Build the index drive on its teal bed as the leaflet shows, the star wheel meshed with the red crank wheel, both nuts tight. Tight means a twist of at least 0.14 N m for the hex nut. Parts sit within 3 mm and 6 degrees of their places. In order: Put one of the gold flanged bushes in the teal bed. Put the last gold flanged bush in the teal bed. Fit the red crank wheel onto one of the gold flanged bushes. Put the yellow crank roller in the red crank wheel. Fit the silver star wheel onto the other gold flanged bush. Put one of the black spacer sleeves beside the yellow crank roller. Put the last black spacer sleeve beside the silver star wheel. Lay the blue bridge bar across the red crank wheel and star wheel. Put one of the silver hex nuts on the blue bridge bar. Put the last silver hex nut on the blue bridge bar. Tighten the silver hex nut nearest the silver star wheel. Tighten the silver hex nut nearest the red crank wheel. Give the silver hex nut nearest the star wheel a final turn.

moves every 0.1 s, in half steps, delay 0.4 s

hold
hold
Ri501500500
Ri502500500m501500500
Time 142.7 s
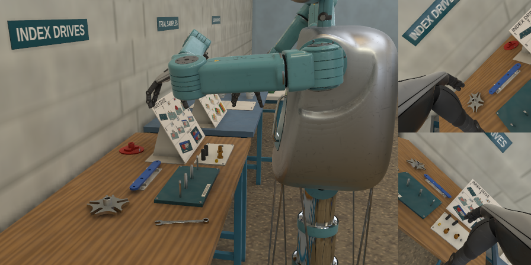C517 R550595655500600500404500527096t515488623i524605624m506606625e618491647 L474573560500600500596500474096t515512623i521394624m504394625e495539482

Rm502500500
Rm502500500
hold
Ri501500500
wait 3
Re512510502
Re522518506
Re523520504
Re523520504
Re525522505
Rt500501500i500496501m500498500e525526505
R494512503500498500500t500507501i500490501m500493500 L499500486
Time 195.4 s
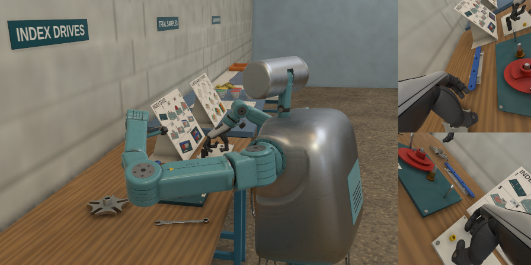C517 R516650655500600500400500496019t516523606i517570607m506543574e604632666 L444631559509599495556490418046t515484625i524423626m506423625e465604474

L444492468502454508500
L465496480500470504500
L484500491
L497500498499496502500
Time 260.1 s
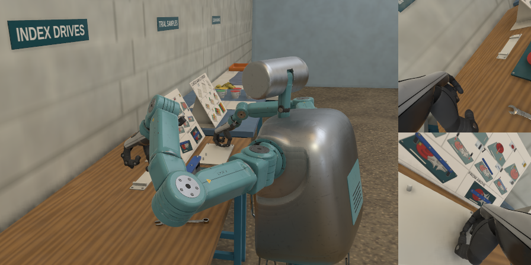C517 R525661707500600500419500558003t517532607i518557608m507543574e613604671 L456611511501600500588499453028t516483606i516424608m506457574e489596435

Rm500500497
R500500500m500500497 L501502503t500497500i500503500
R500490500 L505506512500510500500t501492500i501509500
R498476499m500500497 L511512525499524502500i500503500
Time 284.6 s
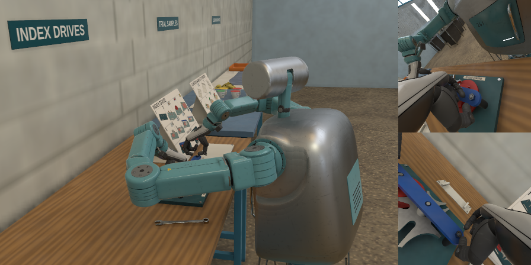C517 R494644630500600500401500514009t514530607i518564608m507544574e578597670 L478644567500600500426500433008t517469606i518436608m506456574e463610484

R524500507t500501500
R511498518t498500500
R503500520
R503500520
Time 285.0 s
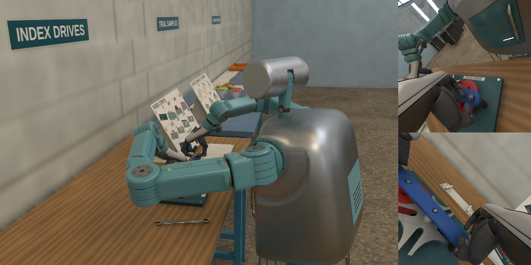C517 R493644625500600500401500513009t518530607i518564608m507544574e575597669 L478644567500600500426500433008t518470607i518436608m506456574e463610484

R504500521
R502500522
R485502514
R471502507
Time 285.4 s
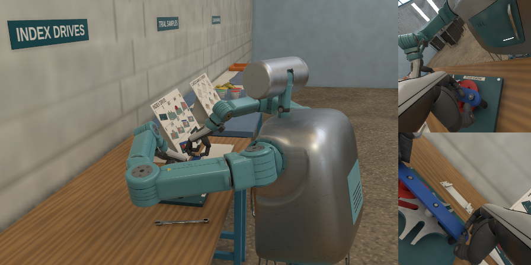C517 R496644628500600500401500513008t518531606i518564608m507544574e579597670 L478644567500600500426500433008t518470607i518436608m506456574e463610484

R482500492
R501498482e490490497
R504498477
R498500476
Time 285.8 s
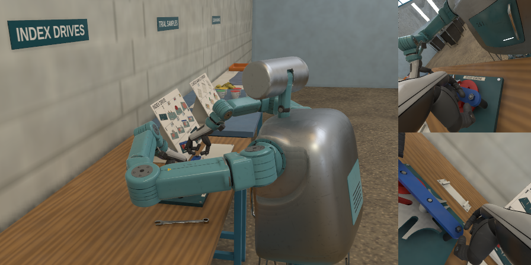C517 R495644632500600499401500513008t518530606i518564608m507544574e580597670 L478644567500600500426500433008t518470607i518436608m506456574e463610484

R491500472t505500500
R488500468
R503502470t510501500
R520502472
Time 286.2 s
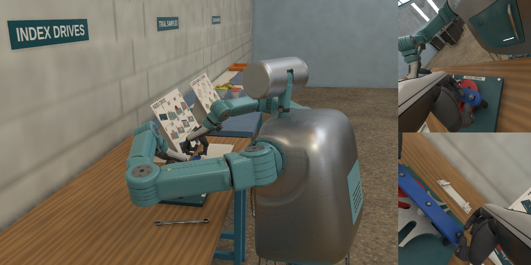C517 R494644630500600500401500514008t514530606i518564608m507544574e578596669 L478644567500600500426500433008t518470607i518436608m506456574e463610484

R518500489t513502498
R509500517t502500499
R504500525t498500500
R503500520
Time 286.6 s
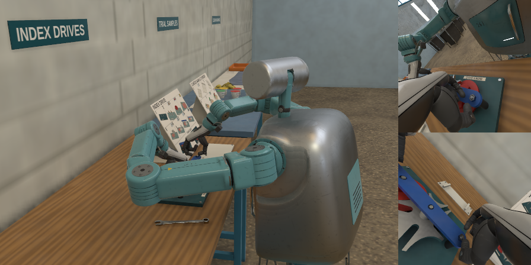C517 R494644627500600499401500513010t510529607i518564608m507544574e576596669 L478644568500600500426500433008t518470607i518436608m506456574e463610484

R504500518
R504500521
R498500515
R492500507
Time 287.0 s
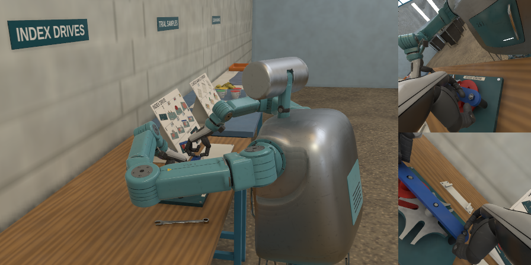C517 R496644628500600500401500513008t520531606i518564608m507544574e579597670 L478644567500600500426500433008t518470607i518436608m506456574e463610484

R492500502
hold
hold
hold
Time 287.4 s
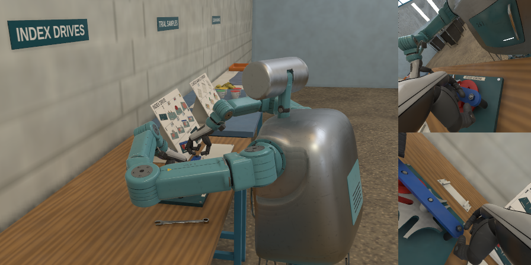C517 R496644632500600499401500513008t518531607i518564608m507544574e581597670 L478644567500600500426500433008t518470607i518436608m506456574e463610484

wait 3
R500500491 L506500494
R498500483 L511498488500504500500
R496500482500506500500 L512498486501524498500
R498500487500510500500 L510500490501544498500
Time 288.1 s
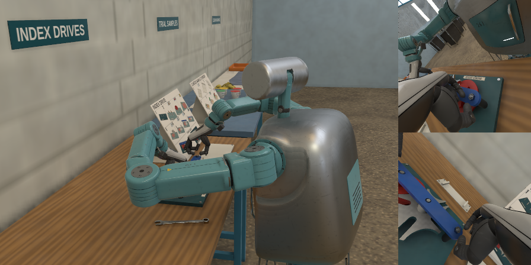C517 R495644632500600500401500513008t518531607i518564608m507544574e580597670 L478644567500600500426500433008t518470607i518436608m506456574e463610484

R499500493 L507502495500554500500
R499500497 L504500498500552500500
L500500500500532500500
hold
